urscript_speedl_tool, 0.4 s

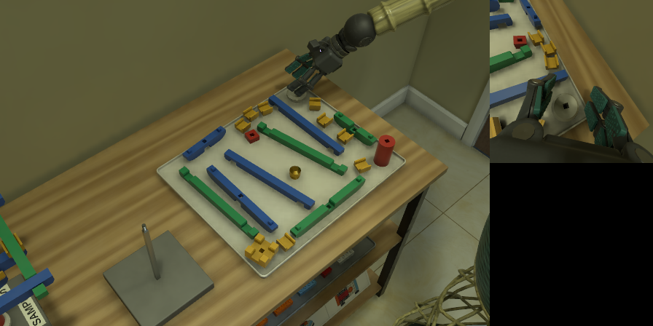R 141 1074 1181, -69 73 -2, -3 0 100, 63. Base. Camera 1147, 0 78 63, 100 0 0

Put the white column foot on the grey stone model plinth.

speedl(in_tool([-0.049, 0.000, 0.054, 0.00, 0.00, 0.00]), a=5)
rq_move(112)
set_base([0.000, 0.000, 0.000])
